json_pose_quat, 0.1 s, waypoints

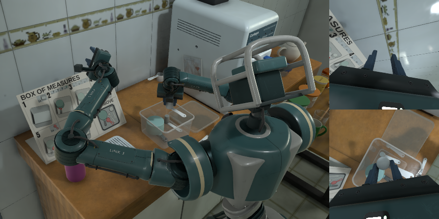R 525 -26 158, 34 -25 -91, -57 -82 1, 33. L 642 284 401, 100 -3 -5, 3 -44 90, 40. Base. Camera -430 598 956, 68 -43 -59, -49 -87 6
{"right": {"position": [0.525, -0.026, 0.158], "rotation": [0.069, 0.932, -0.292, 0.204], "gripper": 0.033}, "left": {"position": [0.642, 0.284, 0.401], "rotation": [0.374, 0.622, 0.375, 0.578], "gripper": 0.040}, "base": [0.000, 0.000, 0.000]}

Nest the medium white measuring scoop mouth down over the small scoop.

{"right": {"position": [0.551, -0.041, 0.148], "rotation": [0.066, 0.932, -0.294, 0.203], "gripper": 0.024}, "left": {"position": [0.643, 0.284, 0.401]}}
